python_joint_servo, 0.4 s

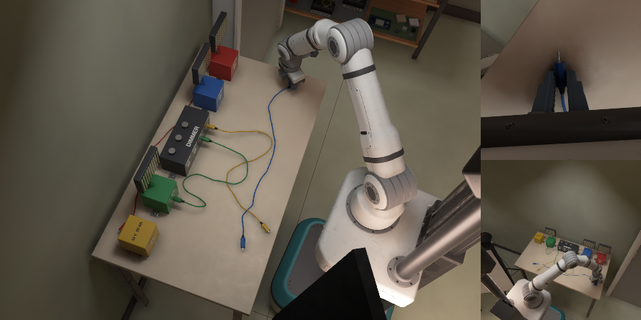R joints 40 48 96 -17 37 102, 474 -392 16, -11 -13 -98, -79 61 1, 13. Torso joints 523. Base. Camera 228 683 1416, 18 -44 -88, -90 -43 3
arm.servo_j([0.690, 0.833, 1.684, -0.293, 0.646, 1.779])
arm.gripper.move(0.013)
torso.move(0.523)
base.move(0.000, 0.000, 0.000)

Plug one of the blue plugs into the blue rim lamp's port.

arm.servo_j([0.686, 0.797, 1.702, -0.291, 0.650, 1.697])
arm.gripper.move(0.000)
